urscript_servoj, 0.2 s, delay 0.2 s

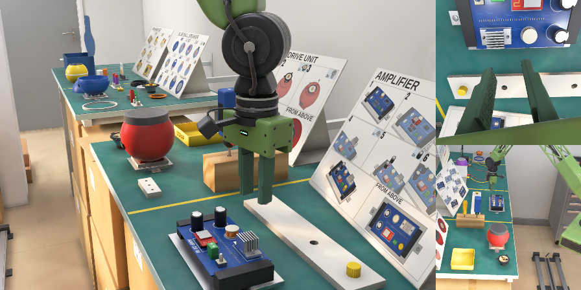R joints 4 48 101 0 31 128, 878 -56 1031, 0 0 -100, -75 66 0, 34. Torso joints 839. Base. Camera 967 -709 1333, -21 93 -31, 98 22 -1
servoj([0.0680, 0.8416, 1.7619, 0.0005, 0.5404, 2.2258])
rq_move(173)
set_torso([0.839])
set_base([0.000, 0.000, 0.0000])

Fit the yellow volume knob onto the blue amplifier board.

servoj([0.0811, 0.9384, 1.5161, 0.0033, 0.6873, 1.9109])
set_base([0.000, 0.000, 0.0002])
